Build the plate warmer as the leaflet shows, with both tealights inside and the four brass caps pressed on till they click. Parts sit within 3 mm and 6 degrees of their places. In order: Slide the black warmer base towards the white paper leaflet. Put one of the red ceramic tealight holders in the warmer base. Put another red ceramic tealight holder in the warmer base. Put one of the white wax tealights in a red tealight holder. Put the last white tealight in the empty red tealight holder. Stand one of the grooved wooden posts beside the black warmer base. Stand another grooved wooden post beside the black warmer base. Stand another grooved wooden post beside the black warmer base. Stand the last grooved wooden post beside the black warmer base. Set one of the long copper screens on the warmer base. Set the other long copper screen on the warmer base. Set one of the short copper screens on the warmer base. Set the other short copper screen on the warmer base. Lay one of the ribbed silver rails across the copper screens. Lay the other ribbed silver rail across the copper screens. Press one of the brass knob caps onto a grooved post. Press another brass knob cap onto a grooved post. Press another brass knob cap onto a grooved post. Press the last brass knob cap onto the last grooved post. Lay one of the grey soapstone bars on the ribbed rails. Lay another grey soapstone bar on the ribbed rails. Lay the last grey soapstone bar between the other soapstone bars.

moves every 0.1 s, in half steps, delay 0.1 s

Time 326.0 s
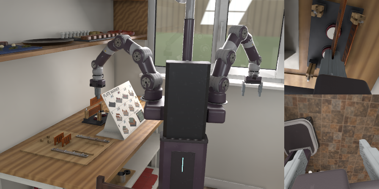C515 R679624716499600499600501491094e638521684 L427638738500600500407500538002e471539704

hold
L521498505503500498500
L543498511506500498500
L561500515508500497500
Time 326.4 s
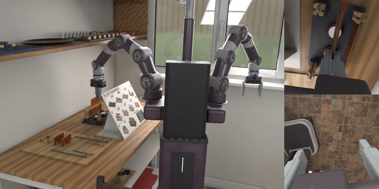C515 R679624716499600500600501491094e638521684 L429638738501600501407500538002e471539704

L563504516509500496500
L548514512506500495500
L526518506505500496500
L510514500
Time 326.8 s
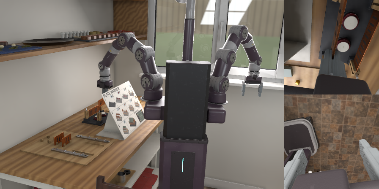C515 R679624716499600500600501491094e638521684 L440640742502600506407500538002e477536704

hold
hold
hold
hold
L500502500
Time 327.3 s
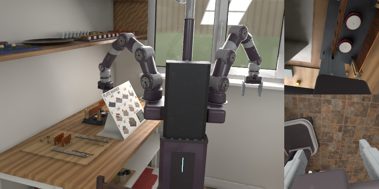C515 R679624716499600500600501491094e638521684 L441641742503600507407500538002e476537704

L500508500
L502510499
L502510499
L502510499500502500500
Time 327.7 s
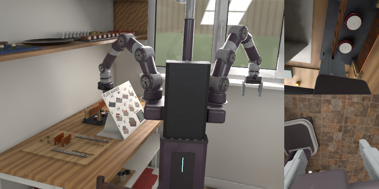C515 R679624716499600500600501491094e638521684 L441643742503600507407500538002e476537705

L500510497
L500508497
L500508497
L502510499
